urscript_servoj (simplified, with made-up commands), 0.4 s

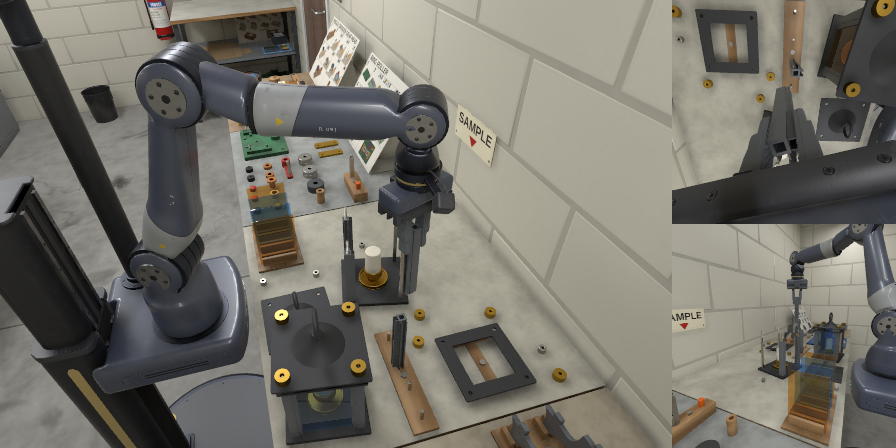R joints 23 25 66 0 88 48, 489 -183 1167, 0 -1 -100, -95 -33 0, 23. Torso joints 535. Base. Camera 257 -685 1652, 16 76 -63, 97 -24 -5
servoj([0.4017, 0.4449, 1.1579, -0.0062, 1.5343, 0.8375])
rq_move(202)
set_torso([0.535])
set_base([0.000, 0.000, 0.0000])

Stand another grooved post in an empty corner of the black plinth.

servoj([0.1596, 0.4428, 1.0970, -0.0002, 1.6015, 0.6486])
rq_move(255)
set_base([0.000, 0.000, 0.0001])
